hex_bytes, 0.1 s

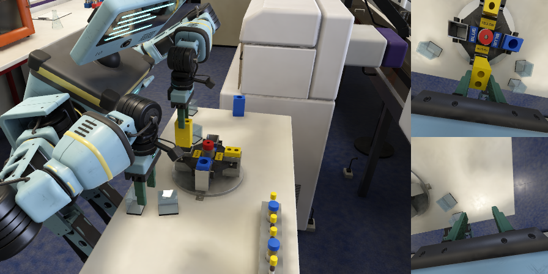R -133 531 627, 0 100 1, -19 1 -98, 55. L -65 528 969, 0 100 1, -19 1 -98, 36. Base. Camera 727, 1 52 86, 100 -1 0

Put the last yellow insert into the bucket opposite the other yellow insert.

8008008008008008007F08058018087FB7FD7F2C37800800800
